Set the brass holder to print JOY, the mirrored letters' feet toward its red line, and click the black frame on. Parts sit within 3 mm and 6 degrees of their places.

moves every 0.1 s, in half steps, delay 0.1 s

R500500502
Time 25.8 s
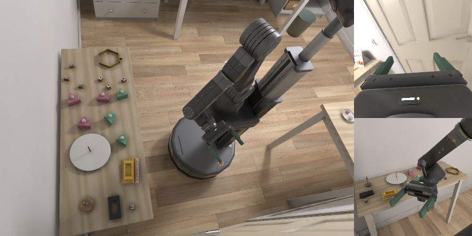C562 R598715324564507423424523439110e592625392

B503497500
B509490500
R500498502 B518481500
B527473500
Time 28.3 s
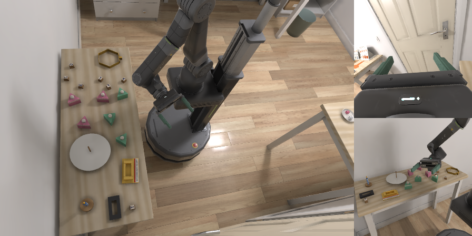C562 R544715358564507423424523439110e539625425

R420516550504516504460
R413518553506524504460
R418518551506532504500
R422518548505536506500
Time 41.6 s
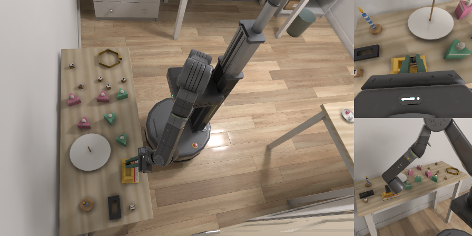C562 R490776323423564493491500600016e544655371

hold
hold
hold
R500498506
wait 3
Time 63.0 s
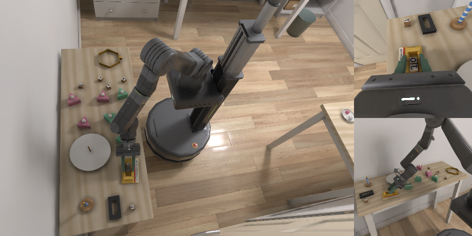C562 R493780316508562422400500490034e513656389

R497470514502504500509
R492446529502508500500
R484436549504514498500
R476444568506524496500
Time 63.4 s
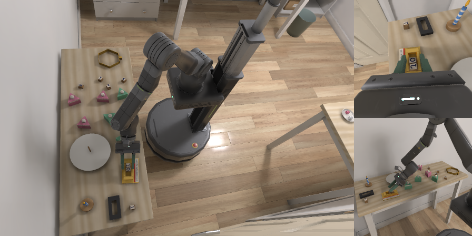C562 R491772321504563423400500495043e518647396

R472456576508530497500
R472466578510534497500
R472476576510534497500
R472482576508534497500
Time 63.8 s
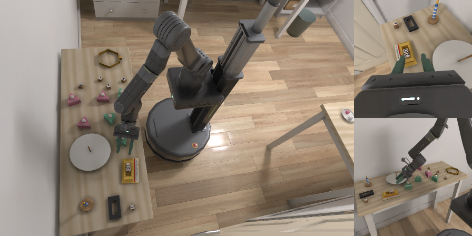C562 R484763337488568428402503518043e524637407

R472486576508534497500
R474488576508536497500
R474490576506536498500
R474492574506534498500
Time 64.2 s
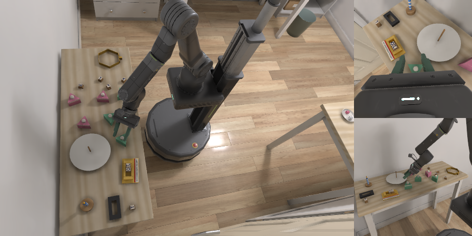C562 R478760352474572436409504541043e527633414

R472494574506536498500
R472494574506536498500
R474496576504536500500
R474496576504536500500
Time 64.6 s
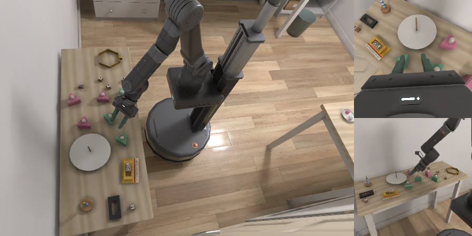C562 R472759368459575449423503564043e531629420

R476498568504532500500
R482500551504524500500
R486502543502520500500e503502490
R485502537500518502500e498500502
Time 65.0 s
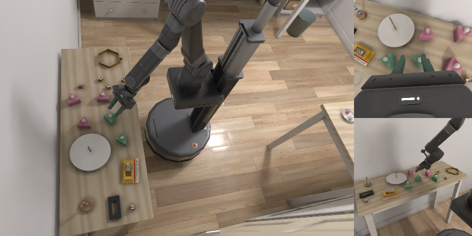C562 R466759383448576461441501580043e532628423

R491504533500516502500e488500521
R495506532502514502500e483498531
R492498521502510502500e483498531
R489494517500508502500e488498523
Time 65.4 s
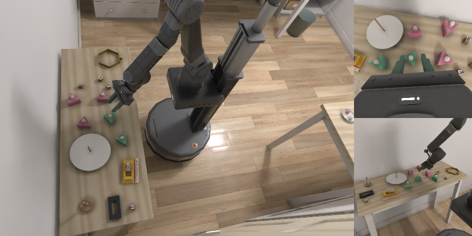C562 R464759390443576468451500587043e531628426

R493496517500508500500e495498514
R494500520500510500500e496498506
R494500520500510500500e502500500
R492500527500512500500e502500494
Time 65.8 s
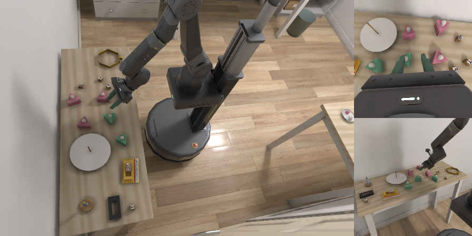C562 R461759395440576474459499591043e529628429

R484500547502522502500e501500492
R477500562502530504500
R474500572500534506500
R472502576502536506500
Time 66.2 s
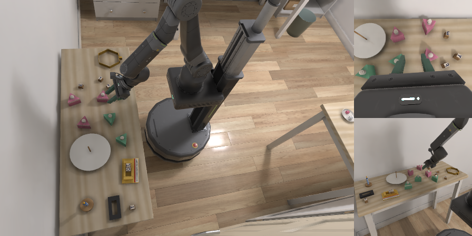C562 R458759404436575483472498596043e529628429

R472504576501536508500
R472506576501536508500
R474508576501536508500
R474510578501536508500
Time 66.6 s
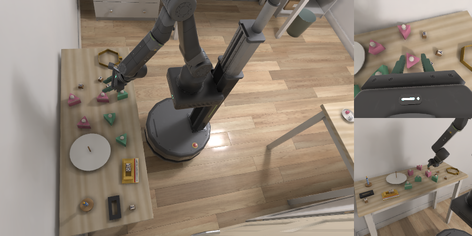C562 R451760421430572501499498600043e524629429

R472514578501534510500
R471518580501534508500
R474526572501528508500
R479532562500520506500
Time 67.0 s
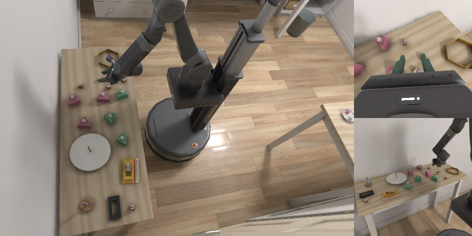C562 R444763438429567520526498597043e515634431

R487530539500512504500
R494524520
R500514506
R502506502500502500500
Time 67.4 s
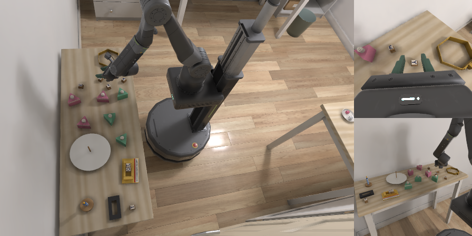C562 R441770447429565527535499594043e506640431

hold
hold
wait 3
R502500498
hold
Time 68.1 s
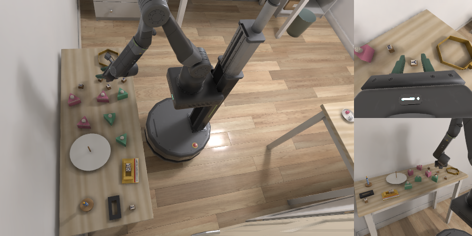C562 R441771448429565528536499593043e505641431

hold
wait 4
R502504502
R500510502
R496518504
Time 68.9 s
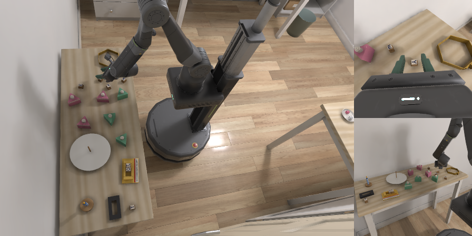C562 R441772448429565528536499593043e504642430

R494526505
R496530504
R500530502
R502526500
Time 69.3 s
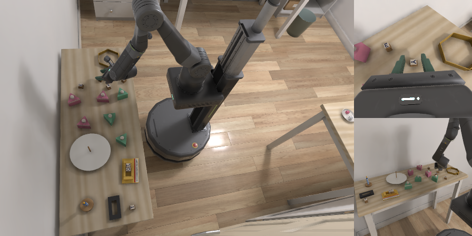C562 R439777448430565528536499593043e499646429

R502520500
R502512500
R500504500
R502502500
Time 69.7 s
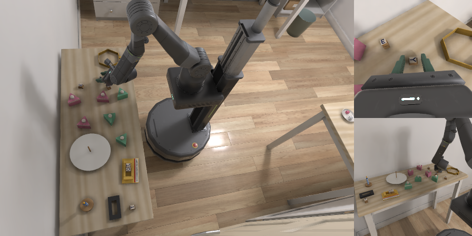C562 R439782448429565528536499593043e495651427

R502500500
hold
R502498500500500502460
R502498500500500502460
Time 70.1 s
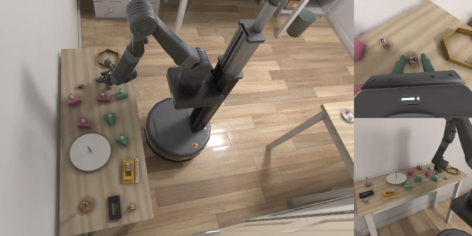C562 R439782448429565528536499593043e495651427

R502498500500500500460
R502498500500500500467
hold
hold
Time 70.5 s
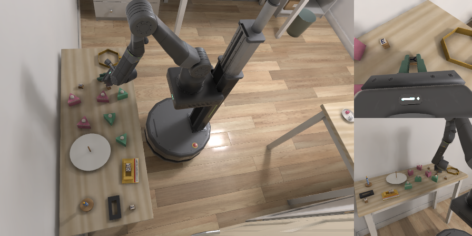C562 R439782448429565528536500593018e495651427

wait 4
R500490500
R502478498502500500500
R507452493502496500500
R510428479500492502500
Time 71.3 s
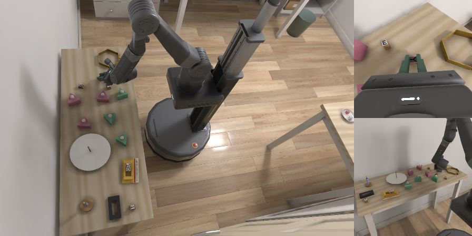C562 R440777447429564528535499594018e499646428

R518422455498484502500
R525430434496474500500
R530448422498468496500
R533466418501466492500
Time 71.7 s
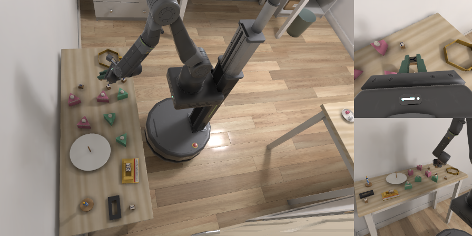C562 R445762434425565514518500598018e517634429

R533482418501464490500
R533490418499462490500
R531496418501464490500
R531498418501464490500
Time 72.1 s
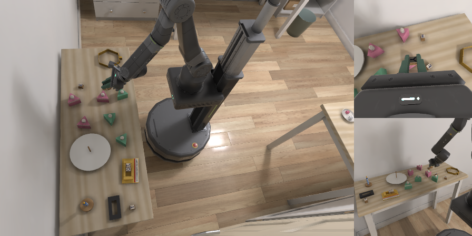C562 R451760418429570496494499600018e524630428

R533500418501464492500
R533500420501464492500
R531500420501462492500
R528498422498464494500
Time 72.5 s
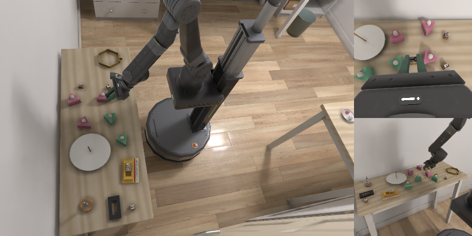C562 R458760400436574479467498594018e529629425

R527498434498470496500
R522498446500474498500
R520498449500476498500
R523498440498472496500
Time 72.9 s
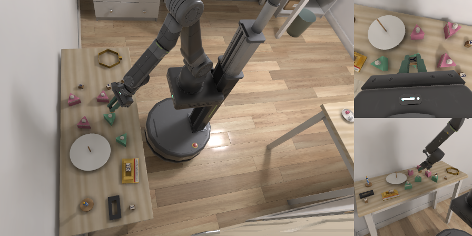C562 R465760384446576464444500583018e531629422

R528498428498466496500
R530498422498464498500
R533498418496464500500
R533498420496462500500
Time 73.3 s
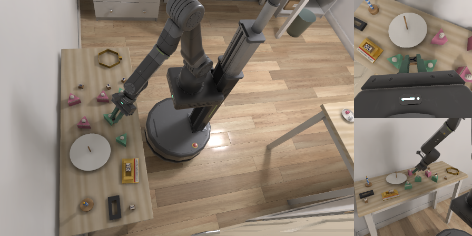C562 R470760369457577452427502568018e531629418

R531498420496462500500
R531498420494464502500
R533498420494464502500
R533498420492464501500
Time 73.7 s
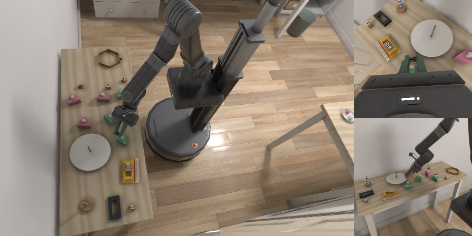C562 R478760349474574438409503541018e529633411

R531500420492464503500
R530500422492464503500
R532504422490464503500
R533510420490464503500
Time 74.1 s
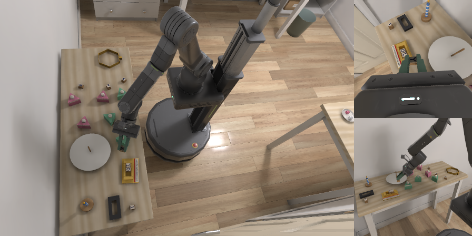C562 R485761331491570429401502514018e526638403

R533518418490466503500
R530530426492472503500
R525540440494480502500
R517540463496490502500
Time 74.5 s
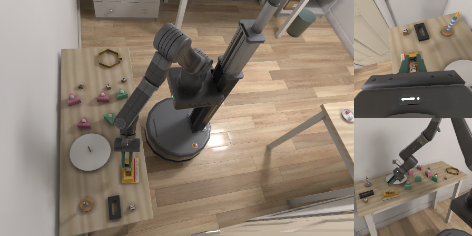C562 R492768314506566425400501492018e522647392

R509534485498496502500
R502522496
R500510500
R502504502
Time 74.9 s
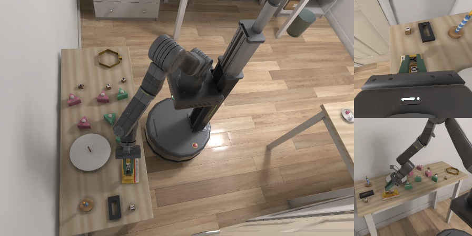C562 R493773312507565424400500491018e519651388

hold
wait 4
R500496504
hold
hold
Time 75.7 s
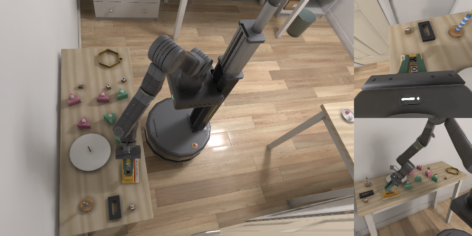C562 R493774312507565424400500491018e519652388

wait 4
R502500502
R502504502
R502508502
R502508500
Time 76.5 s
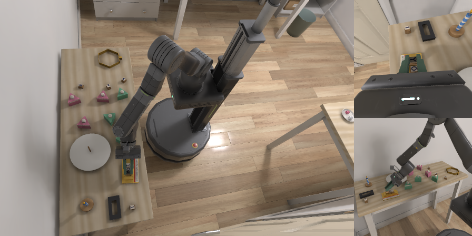C562 R493775312507565424400500491018e519652388

R502508500498500500500
R502508502
R500508504
R502508502
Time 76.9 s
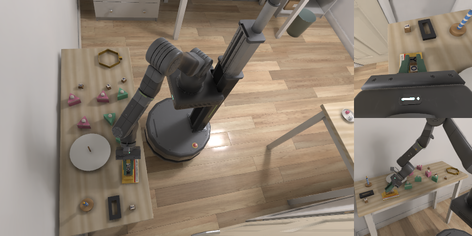C562 R493777312507565424400500491018e517654387

R502510502
R502510502
R502508502
R502506502
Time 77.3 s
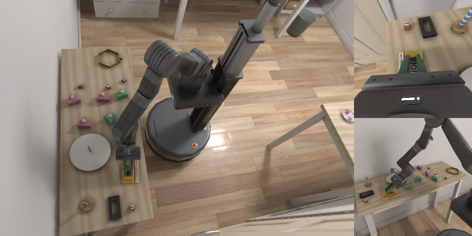C562 R493779312507565424400500491018e516655386

R502506502
hold
hold
R502500502500500500516
hold
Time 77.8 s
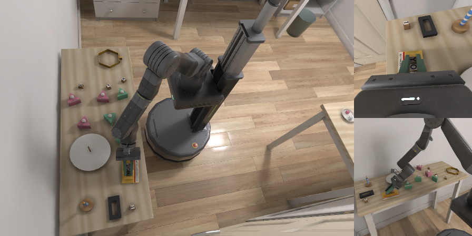C562 R493780312507564424400500491018e516656386

hold
hold
hold
R500490502
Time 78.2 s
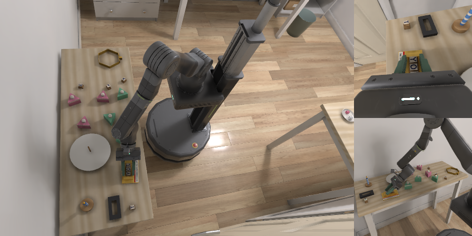C562 R493781312507564424400500491034e516657386

R498478498502500500540
R495460482500498500540
R487446461498496500520
R477456438496494500500
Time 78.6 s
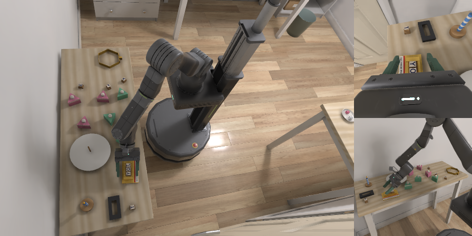C562 R492775309508565424401500490076e518654387

R472472420496492500500
R469488411496492500500
R469496413496492500500
R472506423496492500500
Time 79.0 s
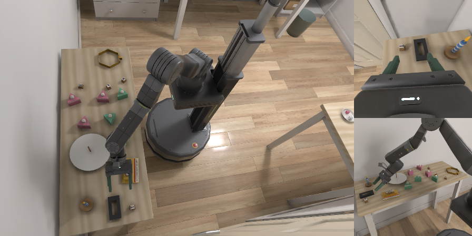C562 R485770290513563423401501484076e519658381

R477514436496494500500
R483518457496496500500
R492520475
R497514490
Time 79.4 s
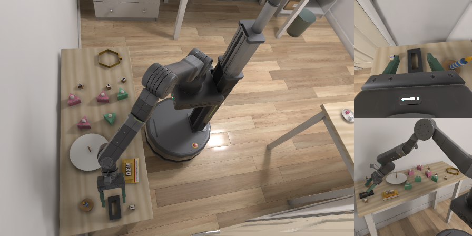C562 R481774277517561423402501479076e516670373

R500506498
hold
R502498502
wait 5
R502504498
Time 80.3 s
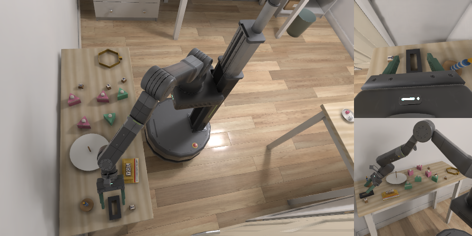C562 R481775276517561422402501479076e515672372

R504512494
R505524492498500502500
R505534490
R502534494
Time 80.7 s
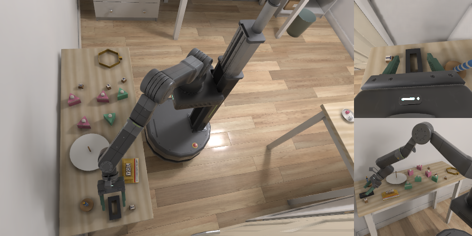C562 R481780275516560422402500479076e515675371

R502528500
R500516504
hold
R502500502
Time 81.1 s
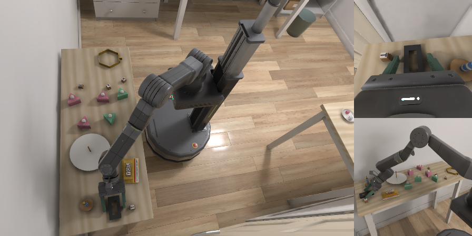C562 R481785274516560422402500479076e513680369

R502498500500500500460
R502498502500500500460
R502498502500500500460
hold
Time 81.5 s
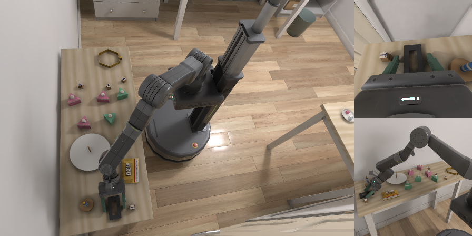C562 R481786274516560422402500479076e513680368

hold
R502498502500500500460
R502498502500500500490
R502498502500500500490
R502498502500500500490
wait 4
R500490504
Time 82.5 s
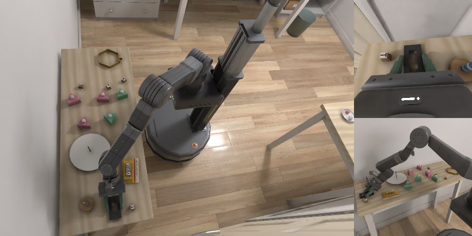C562 R481785274516560422402500479050e513680368

R502478506502500500500
R505454514
R510436527500502500500
R514434553500506500500
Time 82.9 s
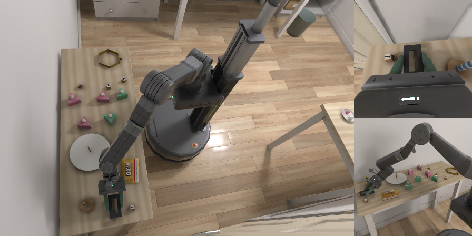C562 R482777277516561422402500480050e516672372

R520448574500506500500
R525466586500506500500
R527484592500506498500
R526496594500506498500
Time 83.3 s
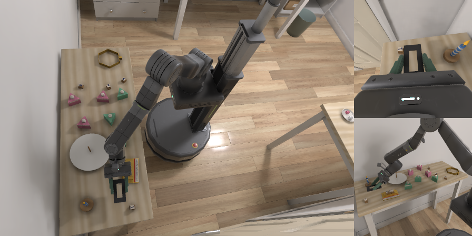C562 R487769295512561421401500486050e518657383

R525504592500506500500
R521512582500506500500
R519520568500504500500
R514524545500502500500
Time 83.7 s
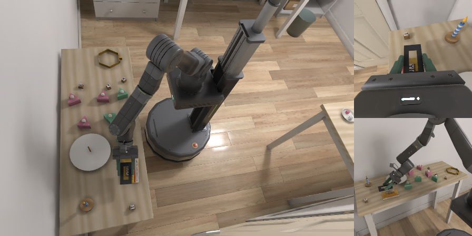C562 R491771311508561421401500490050e518652389

R508524527
R505516514
R502506506
R502502502
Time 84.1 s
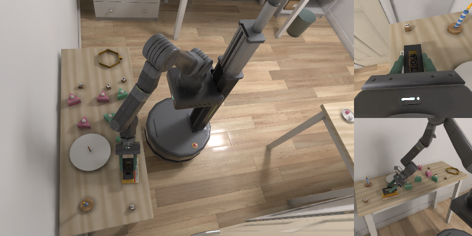C562 R492776316508561421400500490050e514653390

hold
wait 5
R502500502
R502504502
R502506502
